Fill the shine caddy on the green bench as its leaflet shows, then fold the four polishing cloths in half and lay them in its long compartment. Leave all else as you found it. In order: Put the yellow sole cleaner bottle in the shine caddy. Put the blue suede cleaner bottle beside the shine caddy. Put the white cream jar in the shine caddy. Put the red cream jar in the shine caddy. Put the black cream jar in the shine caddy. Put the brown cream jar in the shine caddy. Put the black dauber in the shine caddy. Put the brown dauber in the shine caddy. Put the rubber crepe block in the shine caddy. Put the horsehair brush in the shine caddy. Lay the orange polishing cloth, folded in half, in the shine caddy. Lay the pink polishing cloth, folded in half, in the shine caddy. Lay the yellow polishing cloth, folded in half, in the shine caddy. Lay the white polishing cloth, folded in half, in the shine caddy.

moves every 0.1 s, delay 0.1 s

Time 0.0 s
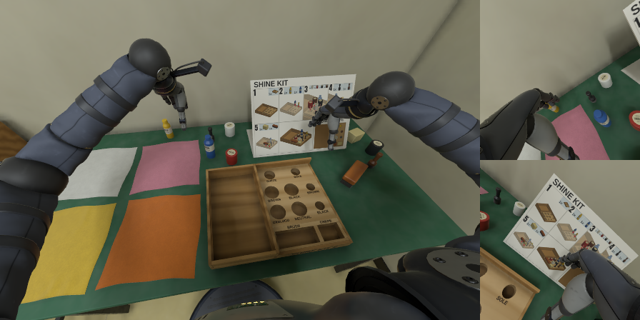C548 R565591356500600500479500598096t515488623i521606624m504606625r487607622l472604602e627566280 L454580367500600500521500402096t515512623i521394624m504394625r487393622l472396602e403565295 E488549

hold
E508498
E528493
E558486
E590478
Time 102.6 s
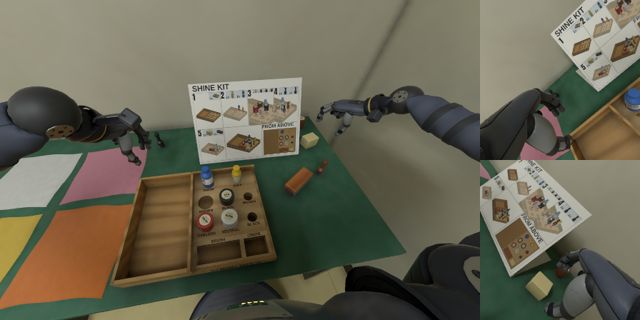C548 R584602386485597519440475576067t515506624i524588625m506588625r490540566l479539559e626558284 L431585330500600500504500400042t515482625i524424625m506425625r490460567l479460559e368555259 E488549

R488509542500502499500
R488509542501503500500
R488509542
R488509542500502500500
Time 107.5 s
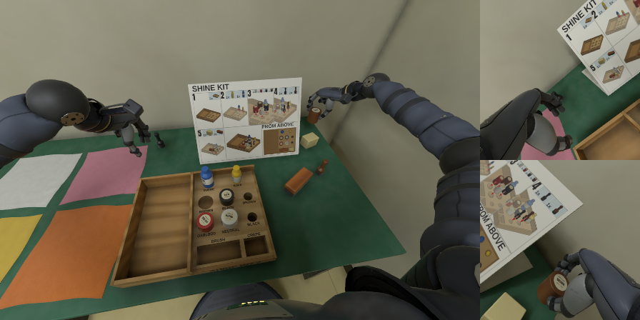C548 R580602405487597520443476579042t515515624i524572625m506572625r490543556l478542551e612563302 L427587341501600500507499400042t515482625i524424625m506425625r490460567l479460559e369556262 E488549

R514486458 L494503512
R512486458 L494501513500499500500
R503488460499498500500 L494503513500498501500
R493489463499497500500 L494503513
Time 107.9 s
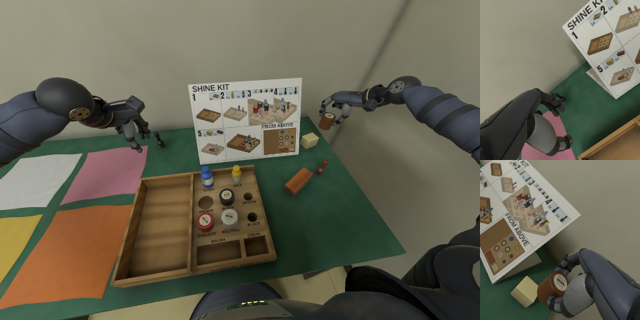C548 R585596385486597520442475577042t515515624i524572625m506572625r490543556l478542551e627557282 L424589347500600500509500400042t515482625i524424625m506425625r490460567l479460559e371556265 E488549

R481491466499497500500 L493503513500499500500
R471492468499497500500 L493502513500499500500
R466493469500496501500 L494502513501498500500
R466494469500496501500 L494503513
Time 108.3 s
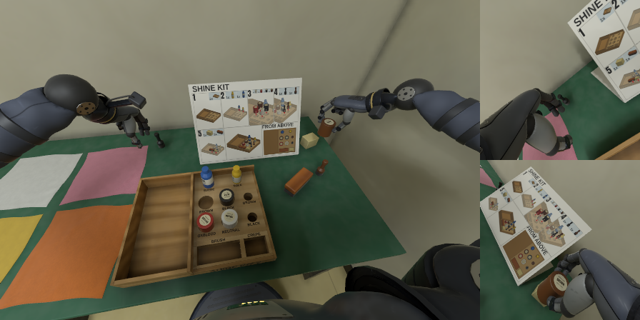C548 R574593371485597519438475575042t515515624i524572625m506572625r490543556l478542551e631554273 L421590353500600500512500401042t515482625i524424625m506425625r490460567l479460559e373557267 E488549

R467494469500497500500 L494503512500499500500
R467494469500497500500 L494502512500498500500
R466494469499496500500 L494502513
R465494469499496500500 L494503513500499500500
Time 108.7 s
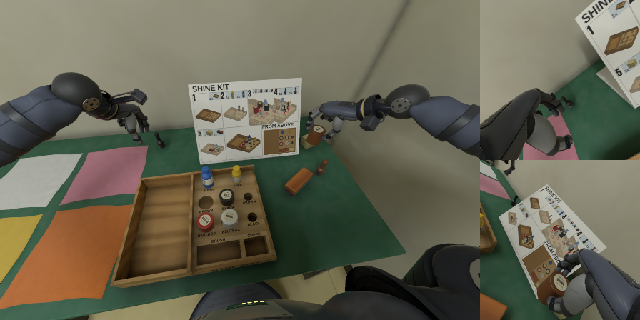C548 R560591358484597519435476572042t515515624i524572625m506572625r490543556l478542551e632553269 L418591358500600500514500401042t515482625i524424625m506425625r490460567l479460559e374558270 E488549

R464495472500497500500 L494503513500499500500
R462496475500497501500 L494502513501498500500
R460498479499497501500 L494502513
R458499481499497500500 L494503513500499500500
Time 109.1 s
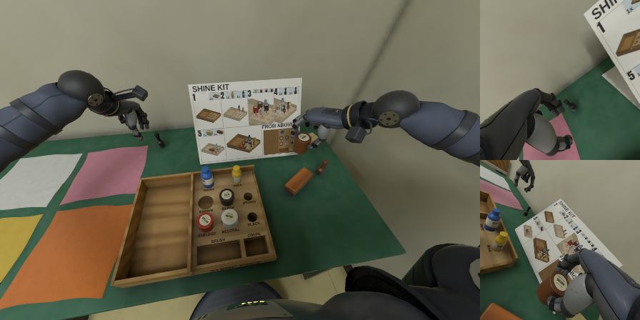C548 R543589347483597518432476569042t515515624i524572625m506572625r490543556l478542551e631554273 L416592364500600500515500401042t515482625i524424625m506425625r490460567l479460559e376558273 E488549

R457500483500497500500 L494503513500498500500
R457499483e485505532 L494503513
R457499482500498500500e483504533 L494502513500499501500e505498507
R457499482500497500500 L494502512500499501500e506497508
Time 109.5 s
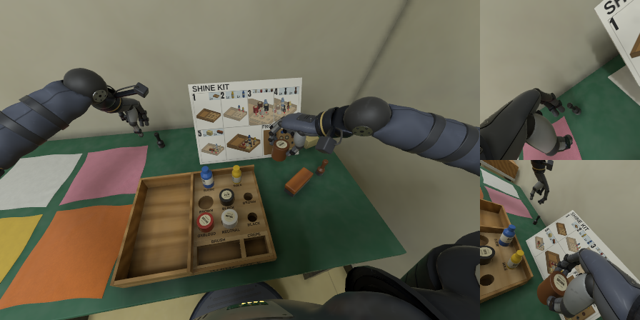C548 R525589339483597517429476566042t515515624i524572625m506572625r490543556l478542551e625556286 L413593370500600500517500402042t515482625i524424625m506425625r490460567l479460559e379558275 E488549

R457500482500497500500 L494502513500498500500e506498507
R457500483500498500500 L495504513
R457500482500498500500 L495504513501499500500
R458500482500498500500 L496505512
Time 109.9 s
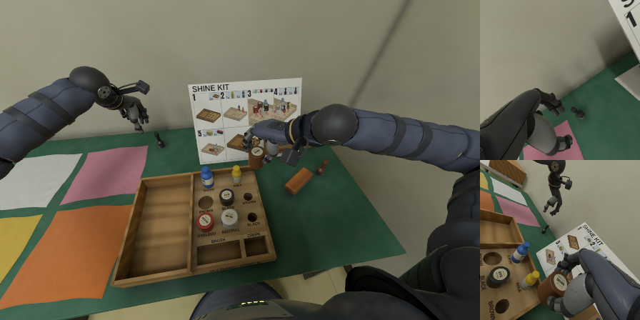C548 R506589332482597516427476564042t515515624i524572625m506572625r490543556l478542551e613560302 L411595375500600500519500402042t515482625i524424625m506425625r490460567l479460559e382558279 E488549

R458500481 L496505511500499500500
R458502480e454507535 L498506511500499500500
R458503480500501500500e451505533 L498507511
R459503480500502500500e446505529 L499508511
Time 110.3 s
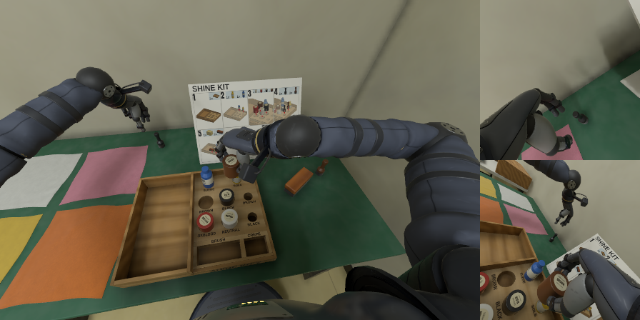C548 R488590324482597516427476563042t515515624i524572625m506572625r490543556l478542551e593563317 L410597380500600500521500402042t515482625i524424625m506425625r490460567l479460559e385559282 E488549

R460505480500502500500e446505524 L500508511
R463508481500502500500 L500509510
R473518486 L501510510
R484528491500501500500 L501510510
